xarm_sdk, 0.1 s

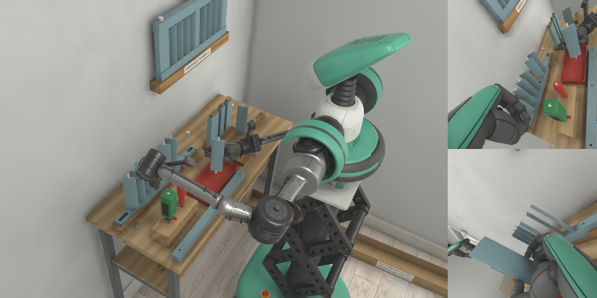R 375 153 174, -23 96 18, 97 24 -3, 26, tips 16 19 106, 16 75 107, 6 45 64, -10 42 58, -22 41 52. L 402 483 319, 0 0 -100, -70 72 0, 0, tips 15 -42 123, 21 -54 124, 4 -53 122, -10 -40 67, -22 -39 60. Base. Camera -171 1174 1291, 33 -66 -68, -86 -50 6
right.set_servo_cartesian([375.3, 152.6, 174.2, -8.9, -79.7, -67.2])
right.set_gripper_position(227)
right.move_thumb(16.1, 19.4, 106.1)
right.move_index(16.2, 75.3, 107.4)
right.move_middle(6.0, 44.8, 64.0)
right.move_ring(-9.7, 41.7, 57.9)
right.move_little(-21.7, 41.2, 52.2)
left.set_servo_cartesian([401.8, 483.4, 319.0, -179.8, 0.1, -135.8])
left.set_gripper_position(0)
left.move_thumb(15.4, -42.4, 122.5)
left.move_index(20.9, -54.3, 123.8)
left.move_middle(4.3, -52.9, 121.6)
left.move_ring(-10.0, -40.3, 66.5)
left.move_little(-21.5, -39.1, 60.1)
base.move(0.0, 0.0, 0.0)

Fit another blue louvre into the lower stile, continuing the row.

right.set_servo_cartesian([374.4, 152.5, 173.9, -9.0, -79.7, -67.1])
right.set_gripper_position(91)
right.move_thumb(16.2, 22.2, 105.5)
right.move_index(16.4, 71.4, 107.0)
right.move_middle(6.0, 44.8, 63.9)
right.move_ring(-10.5, 41.1, 58.3)
right.move_little(-21.3, 40.8, 52.8)
left.set_servo_cartesian([401.7, 482.3, 318.8, -179.8, 0.1, -135.8])
left.move_thumb(15.5, -38.2, 123.3)
left.move_index(22.3, -57.3, 124.6)
left.move_middle(5.3, -56.8, 123.6)
left.move_ring(-10.0, -40.4, 66.8)
left.move_little(-21.2, -38.9, 60.3)
base.move(0.0, -0.1, 0.0)
